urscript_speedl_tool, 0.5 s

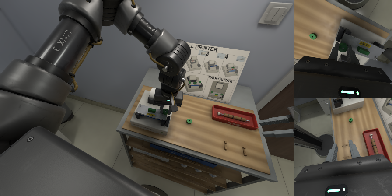R 417 406 217, -67 71 22, 31 0 95, 36. L 87 486 348, 0 100 0, -99 0 16, 25. Base. Camera 607, 0 75 66, 100 0 0

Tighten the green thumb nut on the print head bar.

speedl(in_tool([0.000, 0.000, 0.000, 0.00, 0.00, 0.00]), a=5) # right
rq_move(172) # right
speedl(in_tool([0.001, 0.000, 0.000, 0.00, 0.00, 0.00]), a=5) # left
rq_move(162) # left
set_base([0.000, 0.000, 0.000])
